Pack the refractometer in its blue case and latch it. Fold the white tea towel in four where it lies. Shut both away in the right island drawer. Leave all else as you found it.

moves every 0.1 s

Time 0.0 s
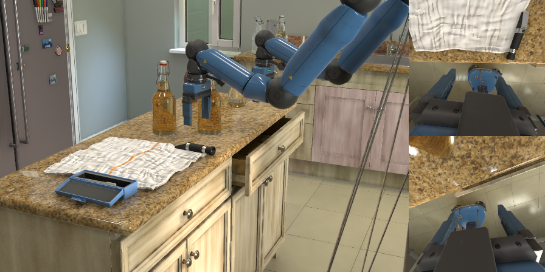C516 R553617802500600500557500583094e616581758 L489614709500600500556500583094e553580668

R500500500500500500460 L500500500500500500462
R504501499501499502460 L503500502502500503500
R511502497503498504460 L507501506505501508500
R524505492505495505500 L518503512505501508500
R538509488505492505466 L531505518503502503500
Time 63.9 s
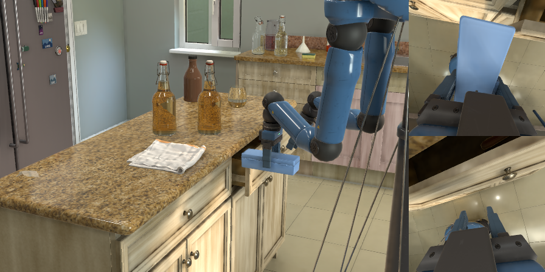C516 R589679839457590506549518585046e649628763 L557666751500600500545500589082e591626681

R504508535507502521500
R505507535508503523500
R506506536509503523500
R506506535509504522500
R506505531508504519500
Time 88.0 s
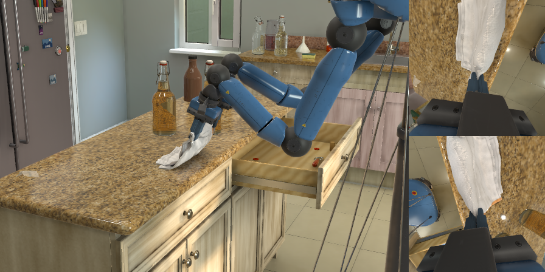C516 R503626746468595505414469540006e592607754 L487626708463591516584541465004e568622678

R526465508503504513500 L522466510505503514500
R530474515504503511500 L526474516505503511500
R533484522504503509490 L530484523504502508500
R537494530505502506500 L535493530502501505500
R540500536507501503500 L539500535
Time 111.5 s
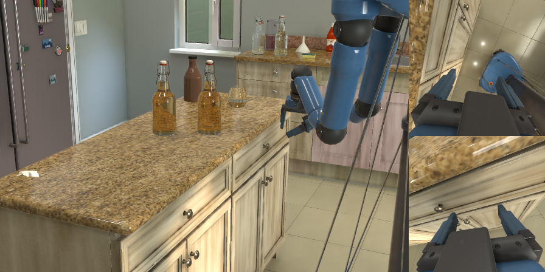C516 R597682899421554528543517589094e659625809 L586647799497598520596508475094e603624718

hold
hold
hold
hold
hold
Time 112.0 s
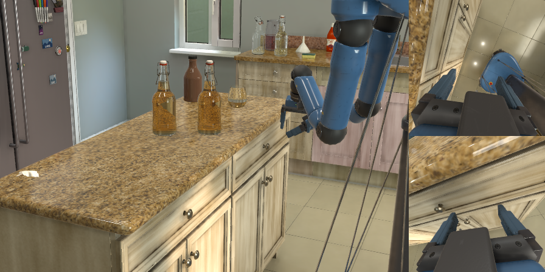C516 R597682899421554528543517589094e659625809 L586647799497598520596508475094e603624718

hold
hold
hold
hold
hold
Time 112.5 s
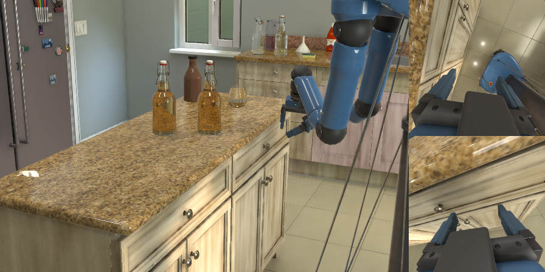C516 R597683899421554528543517589094e659625809 L586647799498598520596508475094e603624718

done
